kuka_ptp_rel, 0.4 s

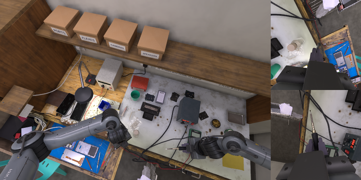R joints -17 71 -34 126 -47 -31 23, 189 -285 952, 1 23 -97, 100 -7 0, 20. L joints 41 24 -83 104 -84 -38 14, 258 53 946, -12 -7 -99, -50 86 1, 2. Torso joints 639. Base. Head -6 66. Camera 219 -7 1749, 41 -4 -91, -10 -99 0

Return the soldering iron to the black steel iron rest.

R: PTP_REL {A1 -0.03, A2 0.13, A3 0.05, A4 0.04, A5 0.02, A6 0.06, A7 0.04}
R: GRIP(0.0)
L: PTP_REL {A1 0.02, A2 -0.12, A3 0.01, A4 -0.10, A5 0.02, A6 0.00, A7 -0.01}
L: GRIP(0.0)
SET_base({forward 6.8, left -19.8, turn_left -0.07})
